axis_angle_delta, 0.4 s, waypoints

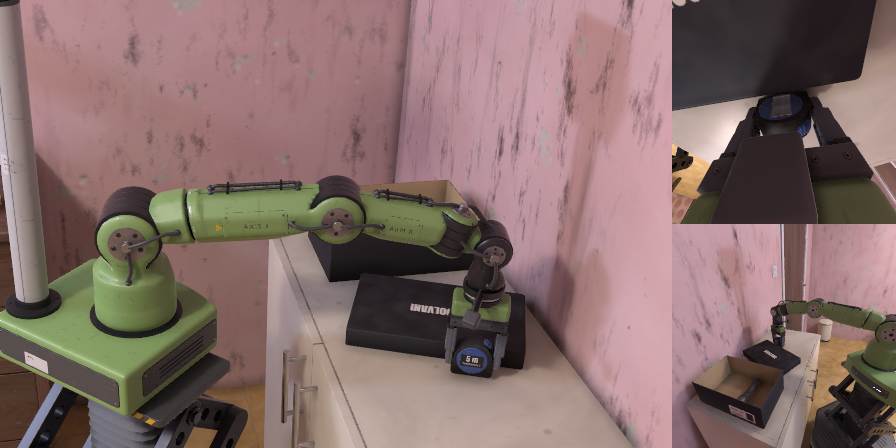R 333 -483 816, 0 0 -100, 37 -93 -1, 72. Camera -986 -923 1799, 77 42 -48, 51 -86 5

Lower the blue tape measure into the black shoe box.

position: -0.1 3.3 7.2; rotation: 0.22 -0.72 0.65 0.3; gripper: 6.1
